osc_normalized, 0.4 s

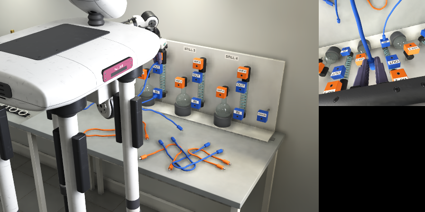R 749 119 334, 32 0 -95, 1 100 0, 14. Base. Camera -819 -816 999, 77 46 -44, 51 -86 1

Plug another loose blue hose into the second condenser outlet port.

[0.156, 0.278, -0.393, 0.001, -0.088, -0.001, 1.00, 0.000, 0.000, 0.000]
